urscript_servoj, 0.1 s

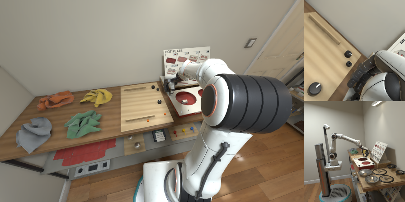R joints 12 7 108 20 41 -61, 641 -42 93, 1 -1 -100, 95 30 0, 26, tips 21 42 177, 34 89 178, 9 89 178, -14 57 94, -30 55 85. Torso joints 432. Base. Head -5 45. Camera 22 149 621, 70 -6 -71, -9 -100 0
servoj([0.2161, 0.1140, 1.8878, 0.3426, 0.7212, -1.0622])
rq_move(206)
set_thumb([0.021, 0.042, 0.177])
set_index([0.034, 0.089, 0.178])
set_middle([0.009, 0.089, 0.178])
set_ring([-0.014, 0.057, 0.094])
set_little([-0.030, 0.055, 0.085])
set_torso([0.432])
set_base([0.000, 0.000, 0.0000])
set_head([-0.0873, 0.7869])

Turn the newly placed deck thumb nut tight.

servoj([0.2620, 0.1142, 1.8882, 0.3700, 0.7459, -1.1321])
rq_move(209)
set_thumb([0.022, 0.044, 0.177])
set_index([0.034, 0.090, 0.178])
set_ring([-0.015, 0.058, 0.093])
set_base([0.000, 0.000, 0.0002])
set_head([-0.0874, 0.7839])
